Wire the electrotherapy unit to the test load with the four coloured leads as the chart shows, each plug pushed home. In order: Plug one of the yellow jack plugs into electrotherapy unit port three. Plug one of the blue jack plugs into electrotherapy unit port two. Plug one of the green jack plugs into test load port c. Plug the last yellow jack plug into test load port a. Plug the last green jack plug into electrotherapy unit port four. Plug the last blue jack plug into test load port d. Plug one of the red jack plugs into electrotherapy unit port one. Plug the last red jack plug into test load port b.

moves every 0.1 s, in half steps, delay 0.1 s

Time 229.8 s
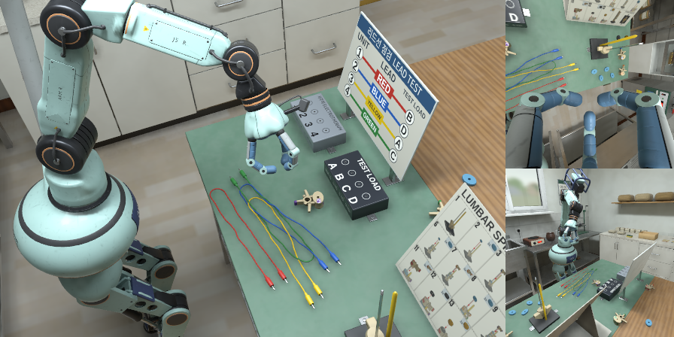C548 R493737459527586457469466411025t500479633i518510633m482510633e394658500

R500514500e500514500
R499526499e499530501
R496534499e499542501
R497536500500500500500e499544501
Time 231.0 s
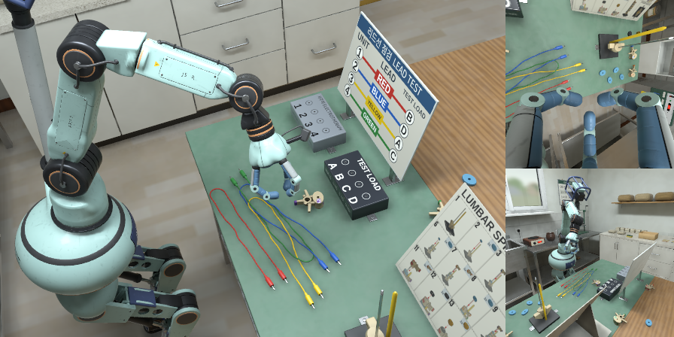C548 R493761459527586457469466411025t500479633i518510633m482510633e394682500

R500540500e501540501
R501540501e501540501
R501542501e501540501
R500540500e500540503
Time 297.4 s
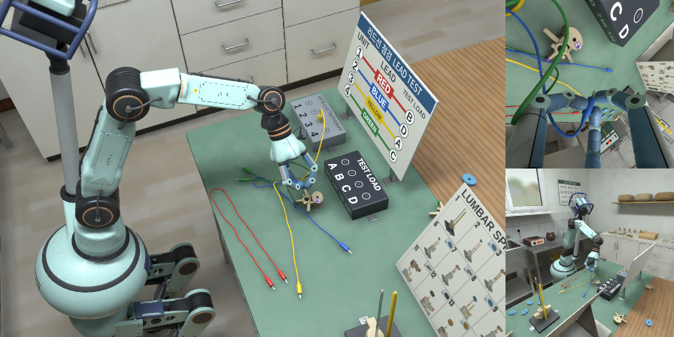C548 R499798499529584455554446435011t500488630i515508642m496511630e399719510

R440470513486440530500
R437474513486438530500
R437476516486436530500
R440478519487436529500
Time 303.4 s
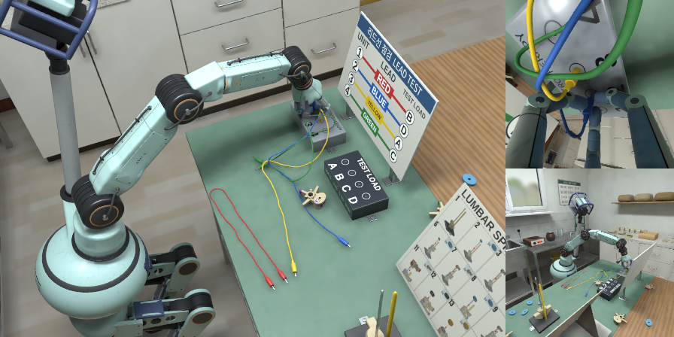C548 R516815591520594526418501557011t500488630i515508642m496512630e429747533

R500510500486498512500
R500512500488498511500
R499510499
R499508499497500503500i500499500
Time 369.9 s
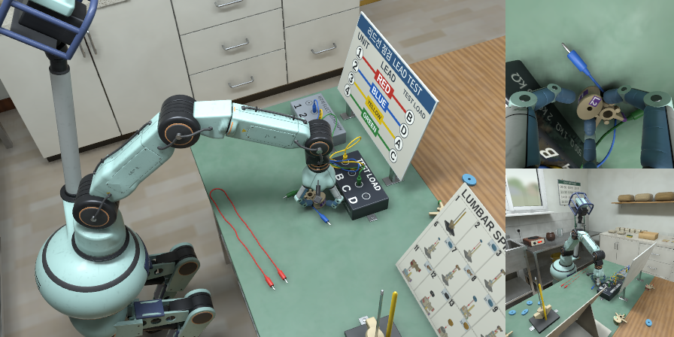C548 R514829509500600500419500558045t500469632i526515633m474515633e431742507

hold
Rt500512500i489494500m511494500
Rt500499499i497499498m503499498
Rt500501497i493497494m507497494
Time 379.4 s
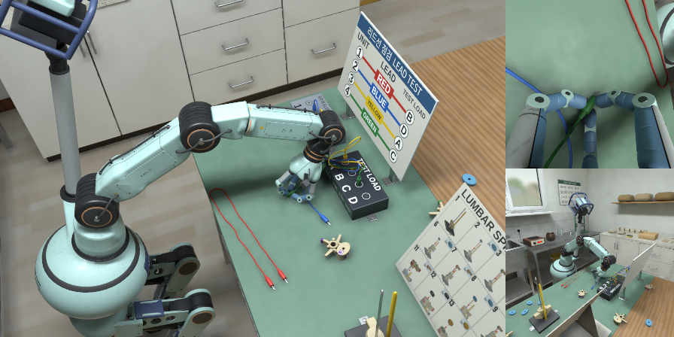C548 R493831517452586482429475566014t500486632i515508632m488508632e440755515

R497502497t500503499i493496497m504496497
R499492499t500504499i492496497m505496497
R500482500t500504498
R500476500t500505497m507496496
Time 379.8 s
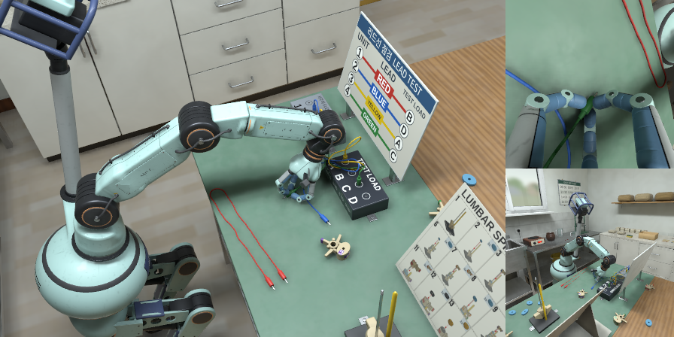C548 R493829517452586482429474566010t500486632i511506631m489507632e440755515

R500472500t500507496i495498498m508494495
R500474500m508494494
R500484500t500508496m508493494
Rt500508495i494497496m508492493
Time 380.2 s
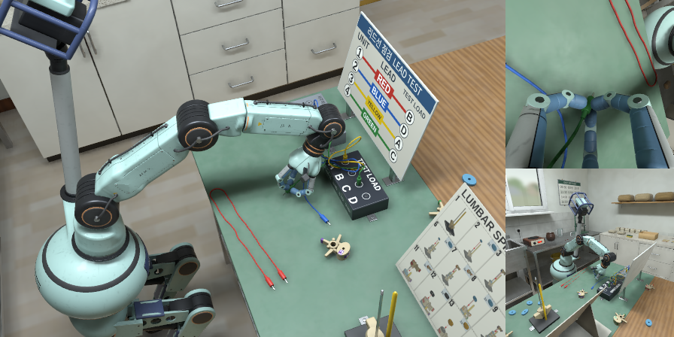C548 R493824517452586482429474566008t500487632i509506631m490507632e439753514

Rm509491493
Rt500508494i493496495m510491491
Rt500509494i508505506
Ri500499504
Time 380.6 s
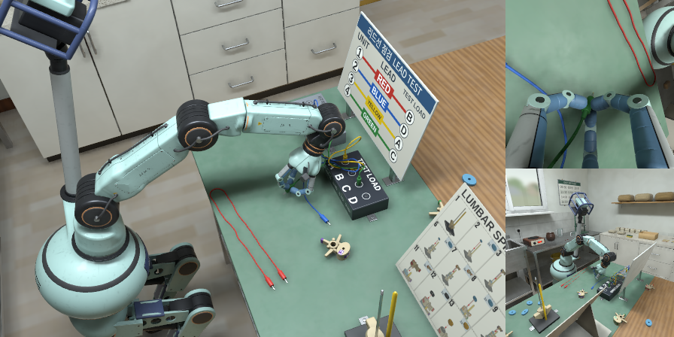C548 R493824517452586482429474566008t500487632i509506631m490507632e439753514

Ri496497502m510490491
Ri493495501m508489492
Ri493495501
Ri493495501
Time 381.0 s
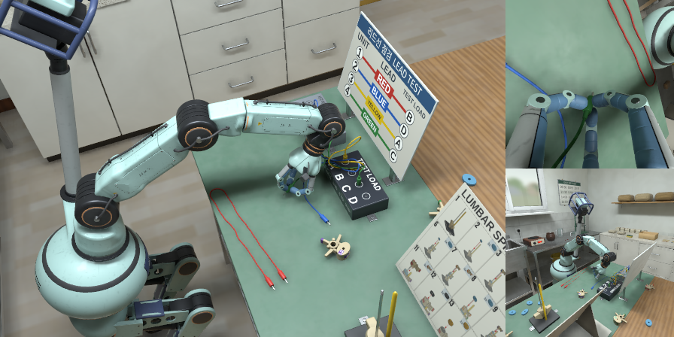C548 R493824517452586482429474566008t500488632i510506637m491508631e439753514

Ri493496501
hold
hold
hold
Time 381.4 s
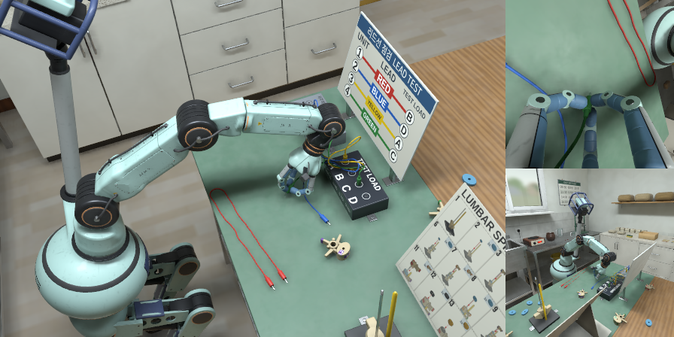C548 R493824517452586482429474566007t500487632i508505640m490507632e439753514

R513482522501506490500
R525462547502510477500
R533450562501512469500
R538448569504514466500
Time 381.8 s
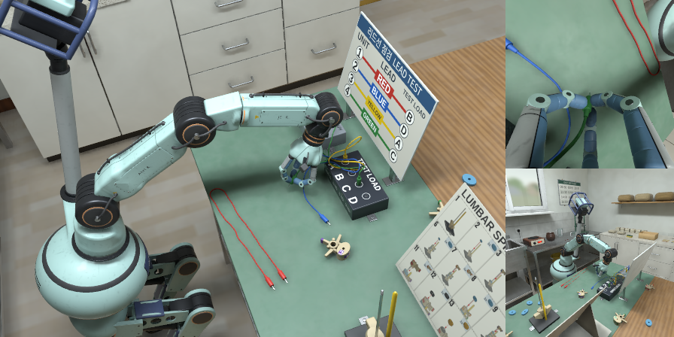C548 R497819524461591485430481569007t500487632i508505640m490507632e438751516

R541446571504514466500
R541446574504514463500
R541444577505514461500
R539446573507516463500
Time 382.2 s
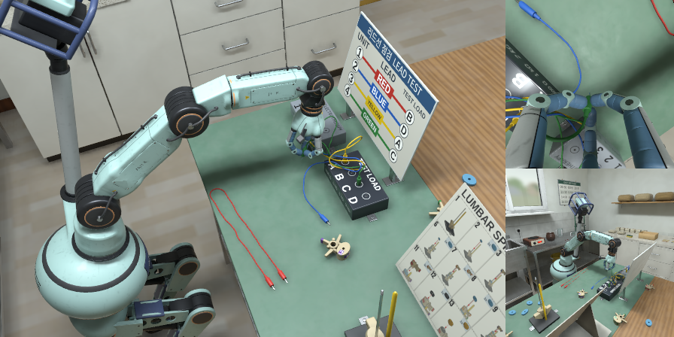C548 R507806542488599491436499577007t500487632i508505640m490507632e432746522

R539448573507516466500
R539452576507514466500
R541460574508514464500
R539470570507512466500
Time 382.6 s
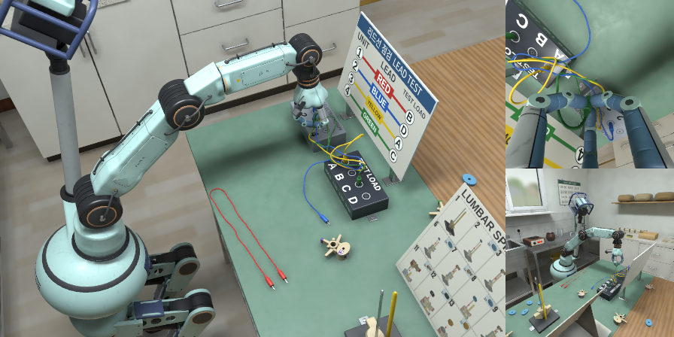C548 R515796557510599495445510583007t500487632i508505640m490507632e430745526

R535488563505510470500
R530508554507508477500
R519526530505506486500
R509540511501502493500
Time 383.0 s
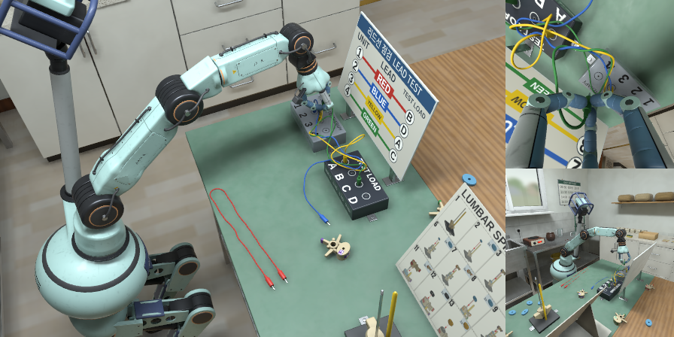C548 R523795569529596499454515588007t500487632i508505640m490507632e428745531

R503536503
R500524500
R499512499
hold
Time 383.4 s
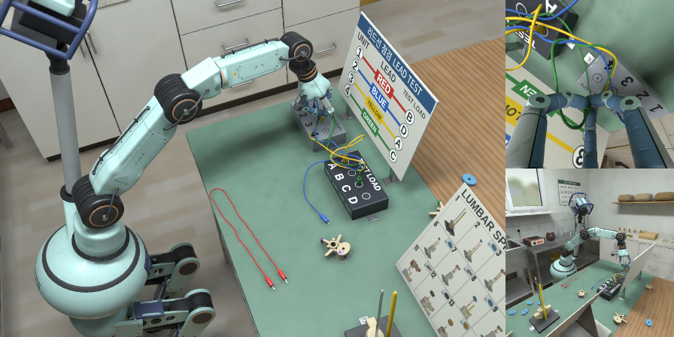C548 R523801570531595498455516588007t500487632i508505640m490507632e427745531

hold
hold
hold
R501512499506500500500
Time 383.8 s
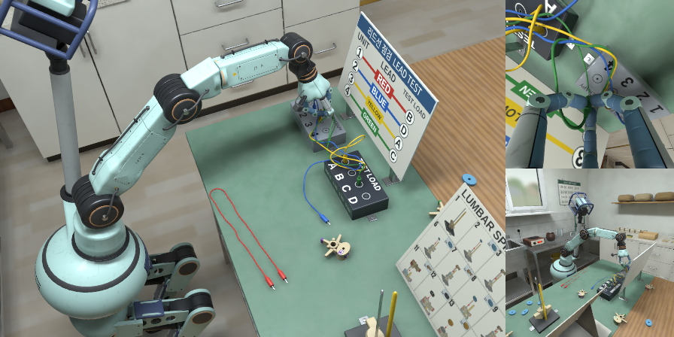C548 R523802570531595499455516588007t500487632i508505640m490507632e427744531

R501524499511500499500
R501532499515500498500
R501538499515500498500
R500538497514498496500
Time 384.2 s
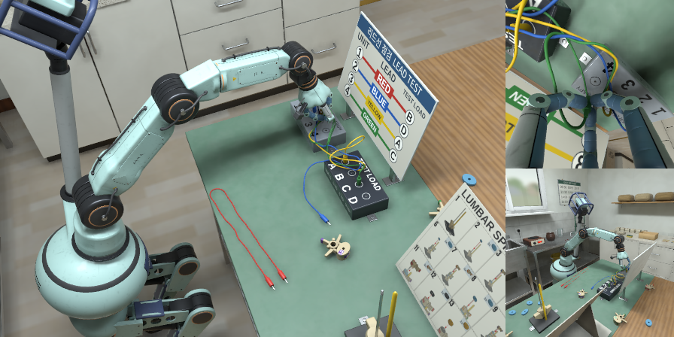C548 R524807570532595506455509589007t500487632i508505640m490507632e426742529

R500532497513500498500
R500526500508500500500
R500522500
R500518500
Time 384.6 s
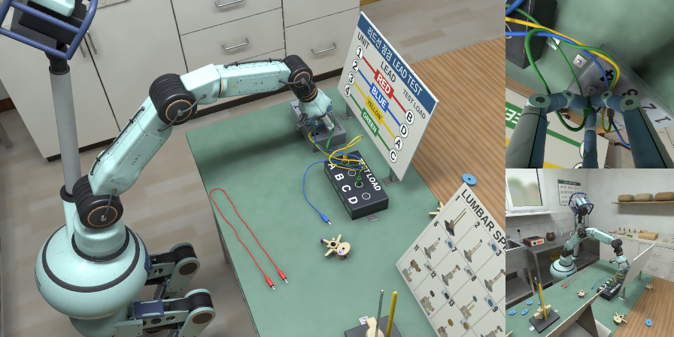C548 R524813570533594514455503589007t500487632i507505640m490507632e425740526

R500518500
R501518501
hold
hold
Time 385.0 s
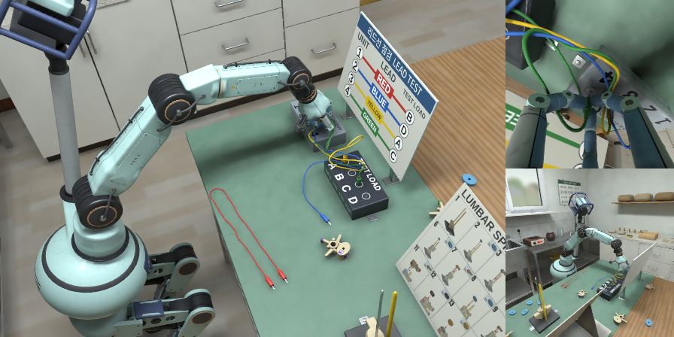C548 R523814570533593514455503589007t500487632i507505640m489507632e425740526

R503508500
R503502500
R500500500495500506500
R497498500491500510500
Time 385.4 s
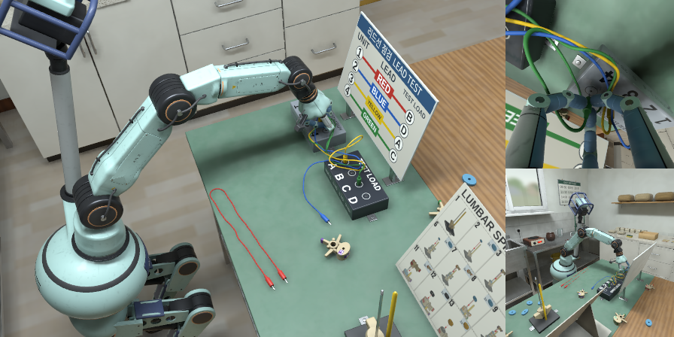C548 R523814570532594513455503589007t500487632i507505640m489507632e425740526

R497498500488500513500
R496498499488500513500
hold
hold
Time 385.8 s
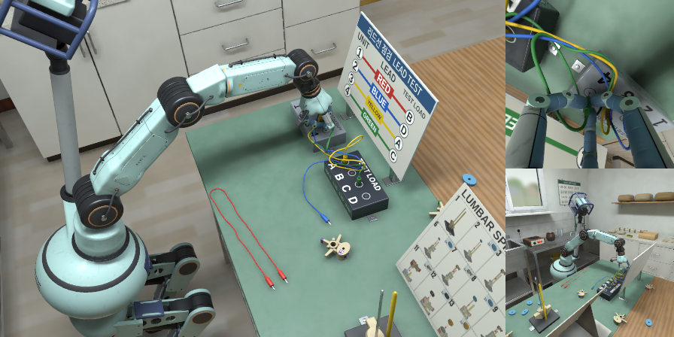C548 R522814569524597505455506589007t500487632i507505640m489507632e429746529

hold
R499500499
R496500499
R496498499
hold
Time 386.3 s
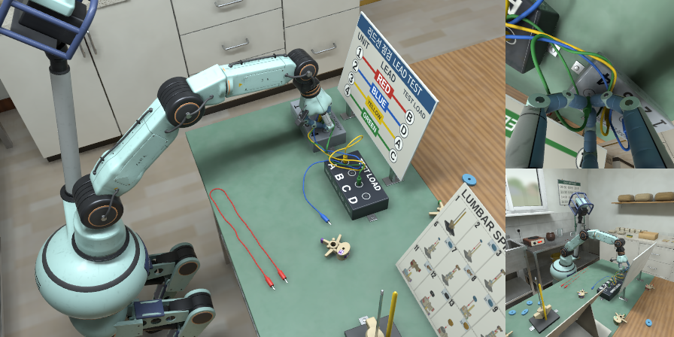C548 R522813569524597505455506589007t500487632i507505640m489507632e429746529

R499502501
R499506501
R500508500
R499508499
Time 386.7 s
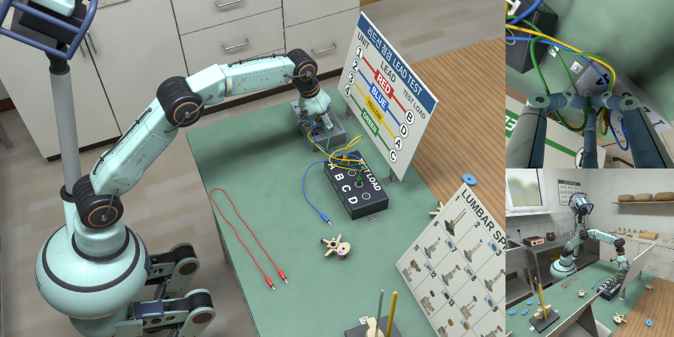C548 R522814569524597505455506589007t500487632i507505640m489507632e429745529

R499510499
R500512500
R500500500
hold
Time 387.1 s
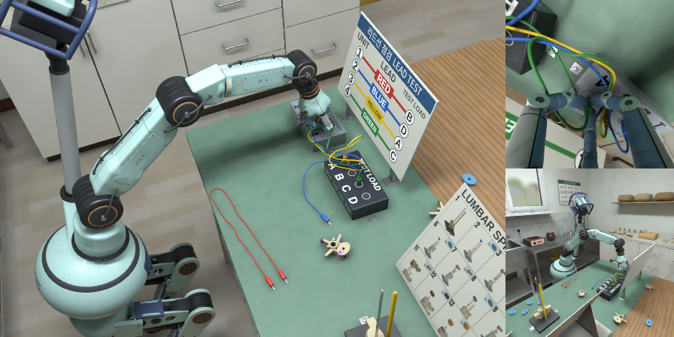C548 R522814569524597506455506589007t500487632i507505641m489507632e429745529

hold
hold
hold
hold
R504500501497500506500
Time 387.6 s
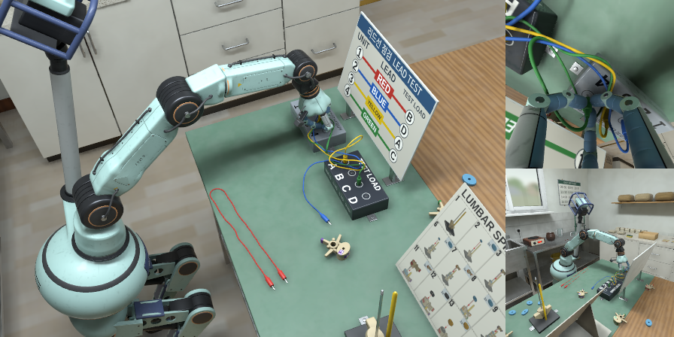C548 R522814569524597505455506589007t500487632i507505641m489507632e429745529

R507500501496500513500
R509502502497500516500
R507502501496500513500
R507502501498500511500
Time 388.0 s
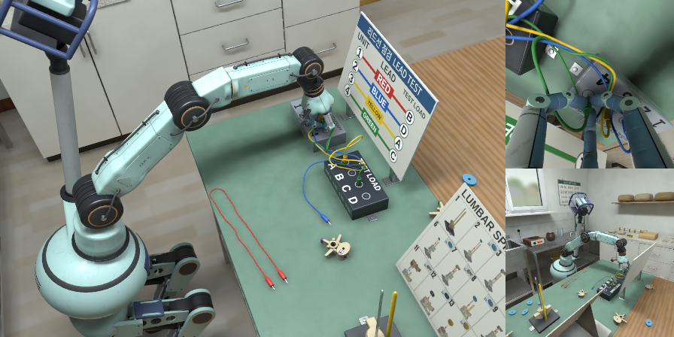C548 R522814569516599503454505589007t500487632i507505641m489507632e433752531

R504502501498500509500
R503506500
hold
R501508501
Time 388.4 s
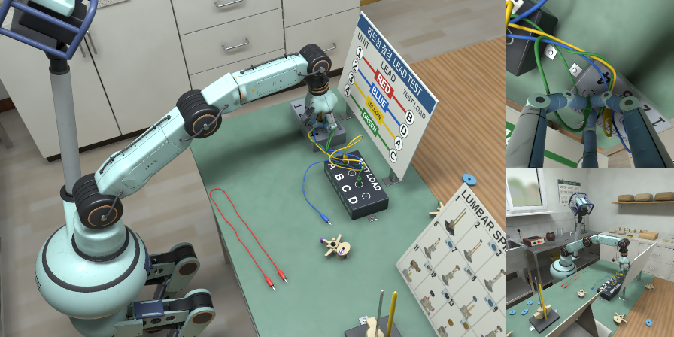C548 R523814570510599502454503589007t500487632i507505641m489507632e438760533

R501510501
R501512499
R501510499
R501508501
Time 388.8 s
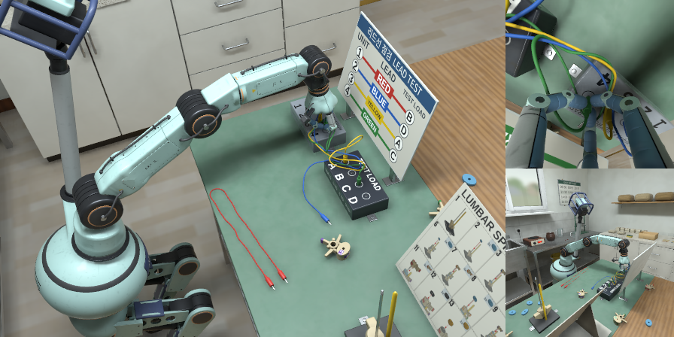C548 R523815570510599502454503589007t500487632i507505641m489507632e438760533

hold
hold
Rt500497501i507503491m496501501
Rt500495501i510504490m495502501
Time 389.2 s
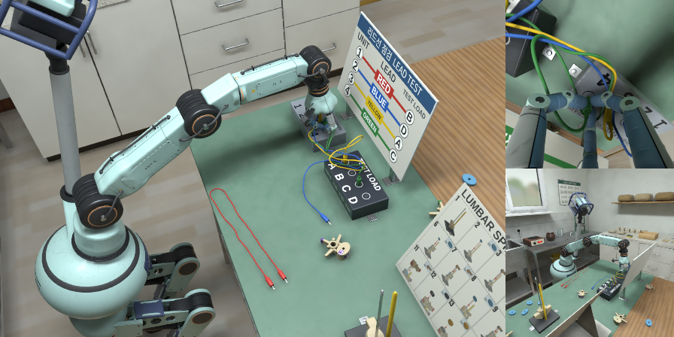C548 R523815570511599502454503589007t500487632i507505641m489507632e438760533

Rt500494501i511505489m494502501
R500502500i510504494
Ri507503497m499500500
R503496500t500502500i505503501m501499500
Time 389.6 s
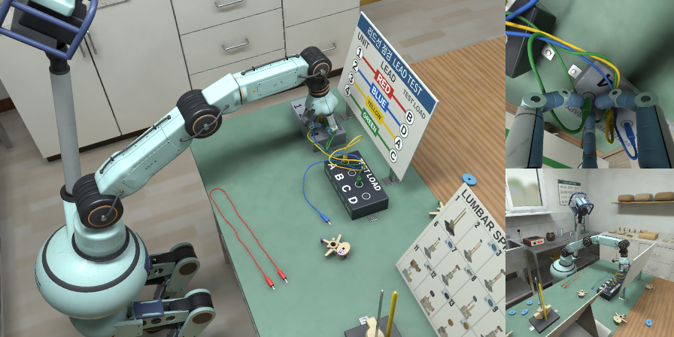C548 R523816570510599502454503589021t500482633i516509628m484509633e438760533

R503494500t500506497i497499501m507496496
R503494500t500511494i488494498m513493491
R503492500t500514490i481490491m518490485
Rt500510494i486492493m513493490
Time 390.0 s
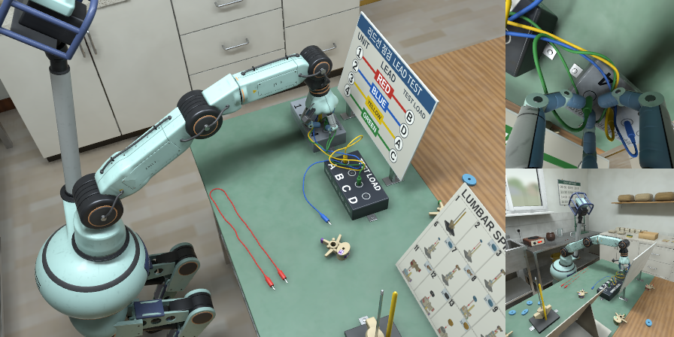C548 R524815570510599502454503589014t500486631i517509628m489506630e438761533

Rt500506497i495497499m507495495
Rt500503500i500500502m502497499
Rt500502500i501501503m501498500
Ri502501503m500499501
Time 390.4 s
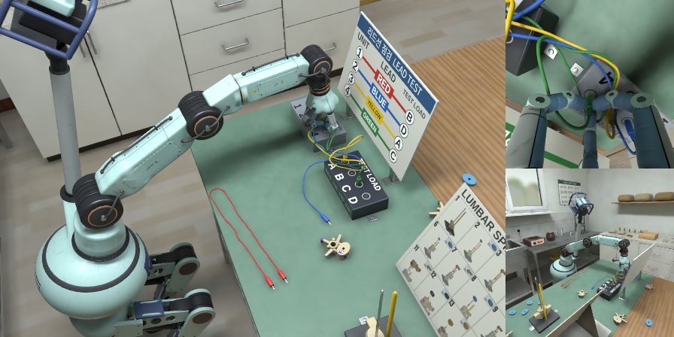C548 R524815570510599502454503589008t500488631i511506628m491507630e439762533

Rt500501500
Rt500502499i500500501m501498499
Rt500505498i496498498m505495496
Rt500509495i491495494m510493492
Rt500510494i490494493m511492491
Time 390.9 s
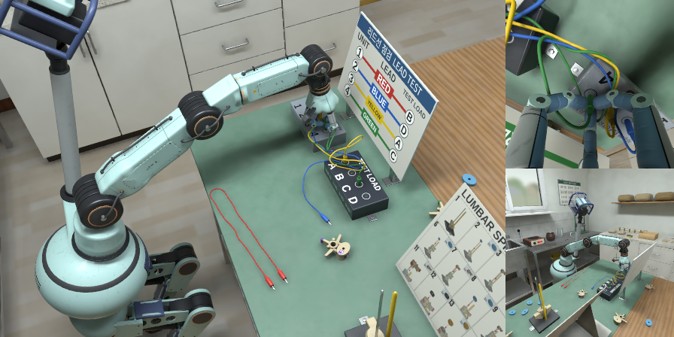C548 R524815570510599502454503589008t500488632i512507630m491507631e439762533

Rt500511493i488493491m513491489
R501504501t500511493m513490489
R501510501
R500516500t500512492i487492490m514490488
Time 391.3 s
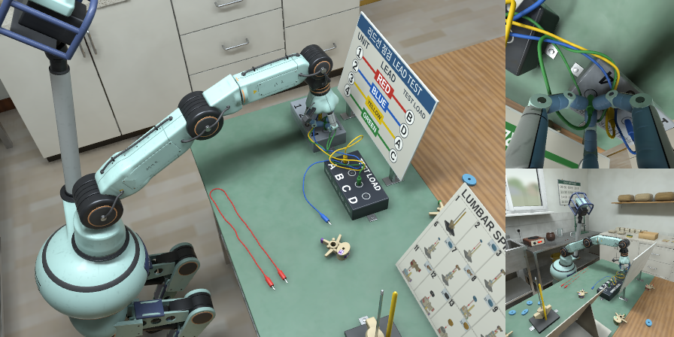C548 R524815570511599502454503589007t500489631i511507630m492507631e439762533

R500520500t500514491i485491489m516489486
R501524501t500515489i483490486m518488483
R501528501t500516489m519487483
R501528501
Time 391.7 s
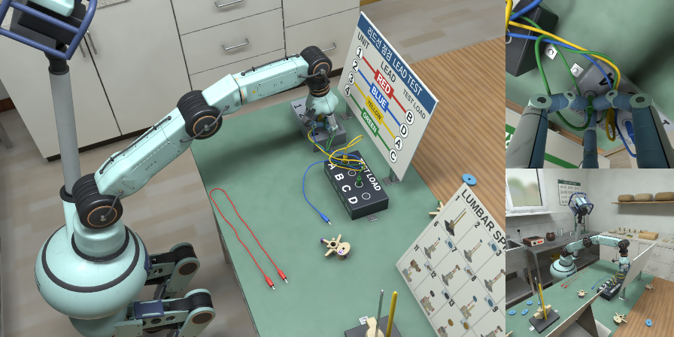C548 R524816569511599502454503589007t500489631i511507629m491507631e438761533

R500524503
R500522503
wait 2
R500518503t500514490i485491488m517489485
R500516503t500505495i493495495m507494493
Rt500495500i503501501m496501500
Rt500491501i507504503m491504502
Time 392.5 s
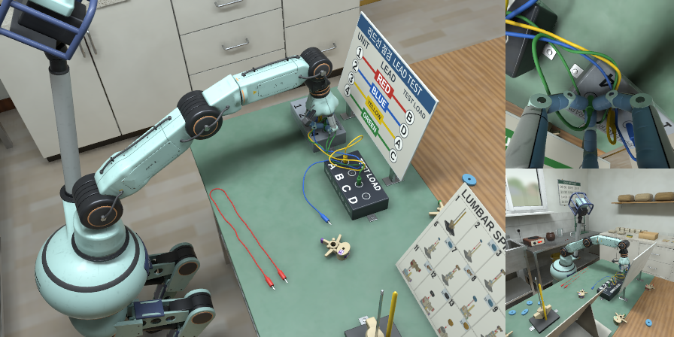C548 R524817570511599502454503589007t500489631i511506629m491506630e438761533

R501510501t500490503i508505505m490505504
R500500500t500492502i508505504m492504503
R500494500t500495502i507504504m497502501
R500486500t500497501
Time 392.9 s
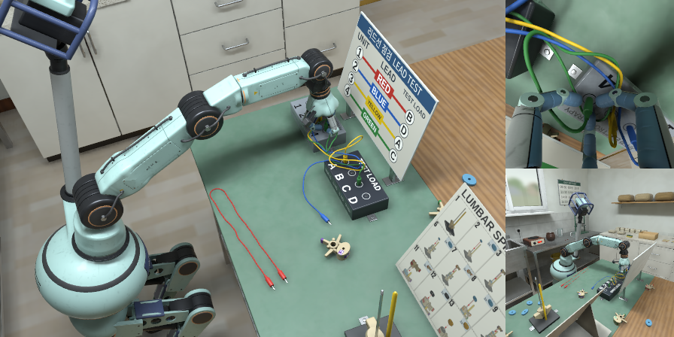C548 R524818570510599502454503589024t500479633i516510632m482510633e439762533

R501466499m501500500
R501446499501502499500t500499500
R496448496505508491500t500501500i498499499
R491458492509514481500
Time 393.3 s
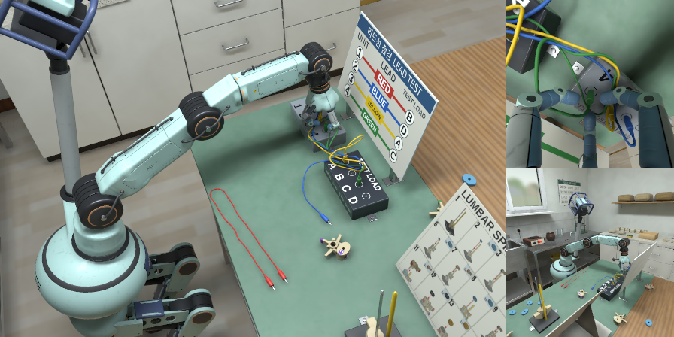C548 R524811570511599502454503589030t500476633i521512634m482511633e439763533

R484460488510516477500t500503499i497498498
R484464488510522477500
R481468483515546481500
R475472477518568486500
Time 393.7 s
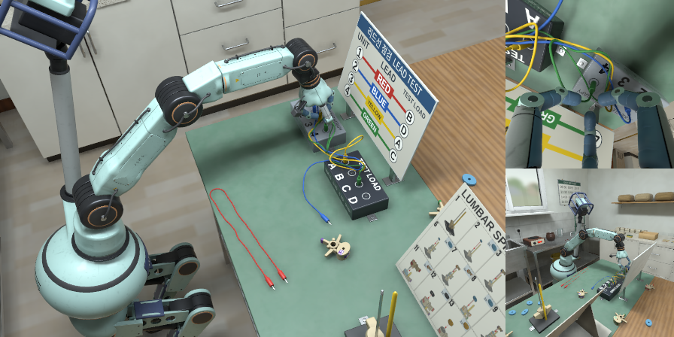C548 R522802568527596507467503594026t500478633i519511633m482511633e426742527

R473476473519580490500
R473484470519584493500
R476490470520584496500
R477492469520584496500
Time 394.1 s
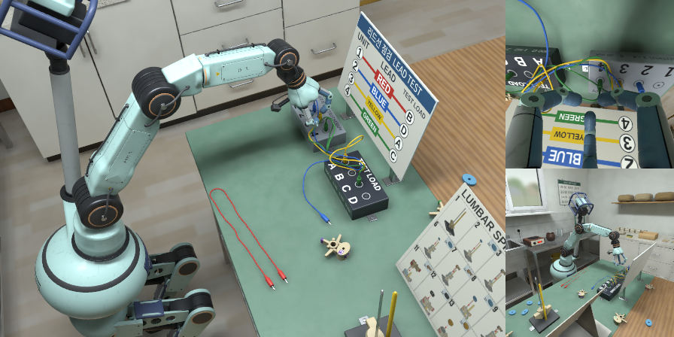C548 R517797562537593502523489597026t500479633i518510633m482511633e416731523

R477494466520586496500
R477496466518584495500
R478500464518584492500
R480502466519584490500
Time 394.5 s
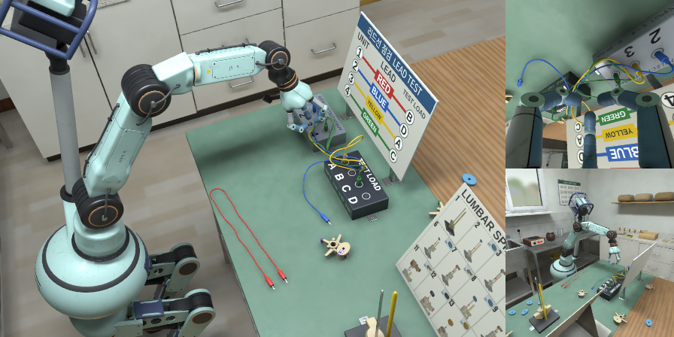C548 R512796554537592491575476562026t500479633i518510633m482511633e411727521

R480504463519584488500
R482506460518584486500
R484508458519582485500
R485510460518582483500
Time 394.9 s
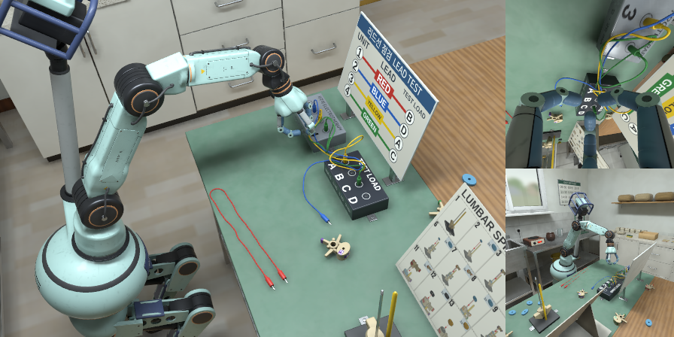C548 R507797545536591481593463502026t500479633i518510633m482511633e408725519

R486510458517582481500
R488514454517584478500
R490514451517582478500
R493516451517580478500
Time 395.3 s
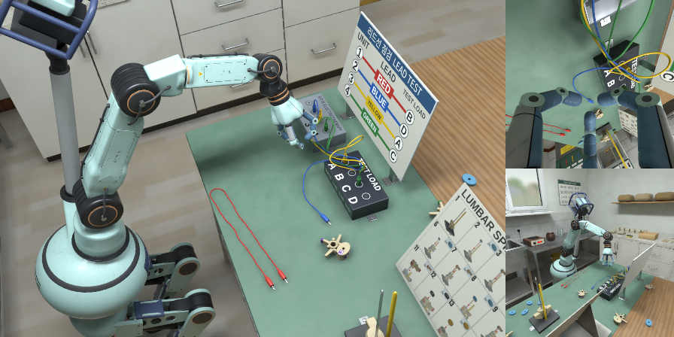C548 R504799535534589471569455443026t500479633i518510633m482511633e406724518

R494520446517580475500
R498522445517578472500
R502526440515576471500
R507528439515574471500
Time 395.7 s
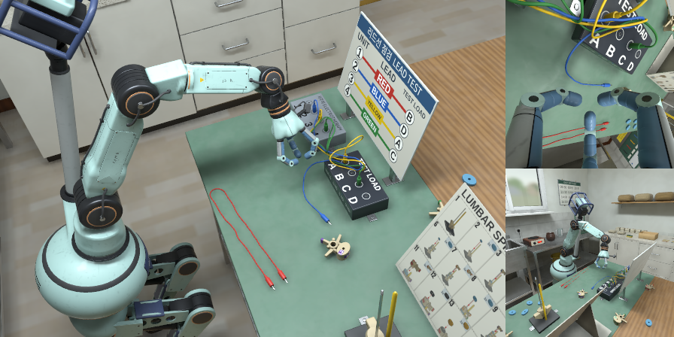C548 R503804524530588464516458411026t500479633i518510633m482511633e407724516

R512530441514566472500
R516528447510554477500
R519528452508538483500
R520526456505524488500
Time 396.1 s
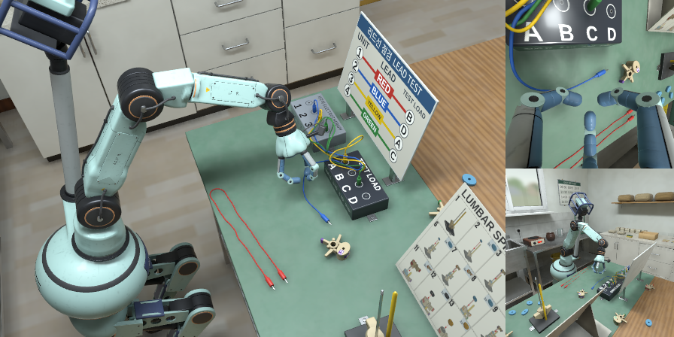C548 R506810511528586458463469412026t500479633i518510633m482511633e410725515

R515520468503512494500
R512512481
R507506490
hold
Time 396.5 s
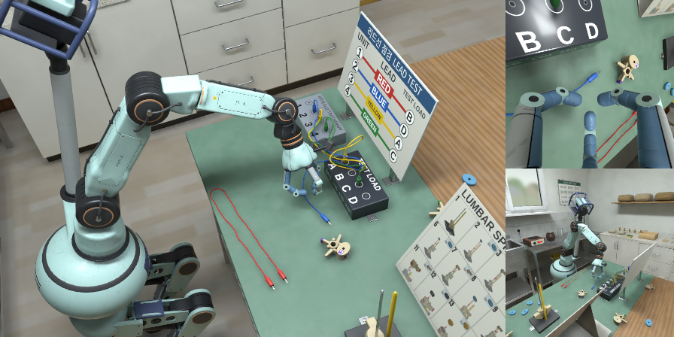C548 R509814504528586457452474416026t500479633i518510633m482511633e414727513

hold
hold
hold
R512518484
R524536470
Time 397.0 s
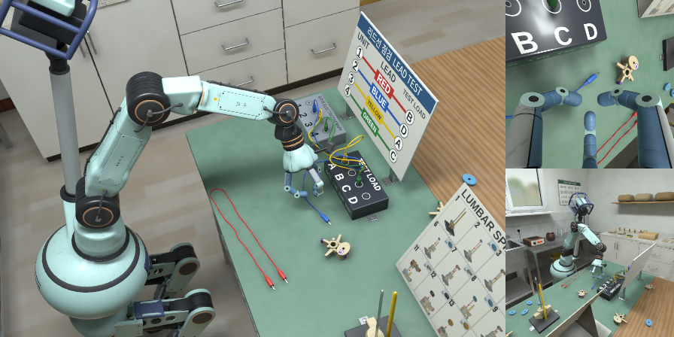C548 R510814503528586457452474416026t500479633i518510633m482511633e414727513

R528546466
R525546466499498499500
R518542474
R512540481
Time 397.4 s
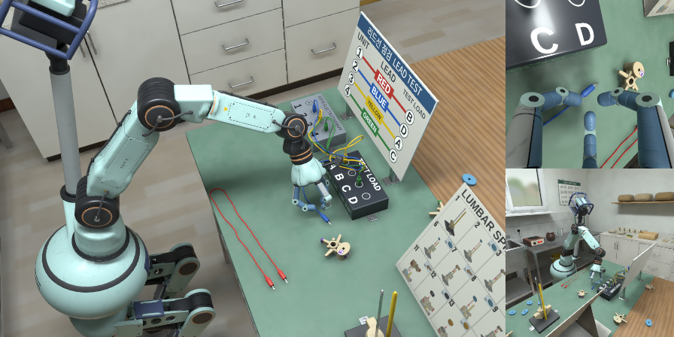C548 R516824496528586457452474416026t500479633i518510633m482511633e422733512

R507532490
R503520497
R500510500
R500504500
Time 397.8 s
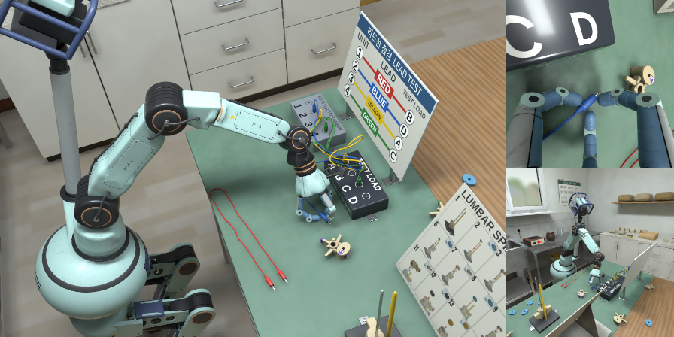C548 R517830494528586457452474416026t500479632i518510633m482511633e424735512

hold
hold
R501506499t500504501i496498500m504497500
R503508497
R503510494i496498500m504497500
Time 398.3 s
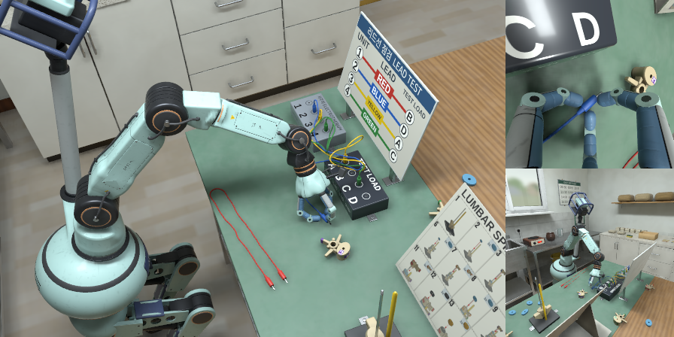C548 R518830494529586457452474416022t500481632i517510633m484510633e424735512

R501510493t500504500i496498500m504497500
Rt500504500i496498500m504497500
R501508496499500501500i498499500m504497500
R501502496t500502498i495497497m504497497
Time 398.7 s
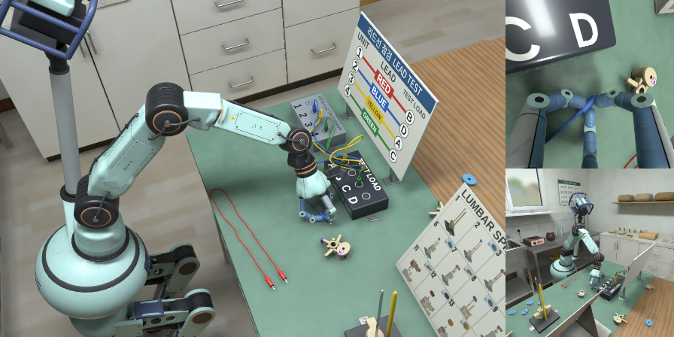C548 R518831493529586458452475416013t500486633i514508632m488507633e424735511

R500494497
R501482499
R500472500t500504498i497499499m505496496
R500470500
